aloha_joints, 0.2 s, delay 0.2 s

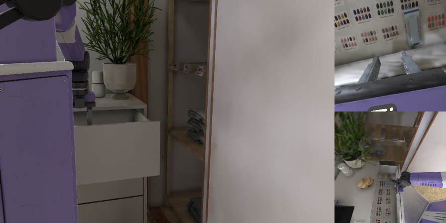R joints -4 -56 -22 110 -20 -51 -17, 256 152 179, 8 7 -99, 71 -71 0, 54. Torso joints 567. Camera -631 -639 494, 88 43 -20, 44 -90 2
[-0.077, -0.983, -0.384, 1.911, -0.349, -0.898, -0.295, 0.49, 0.567]

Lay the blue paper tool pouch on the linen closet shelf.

[0.091, -0.677, -0.465, 1.724, -0.375, -1.269, -0.344, 0.49, 0.567]
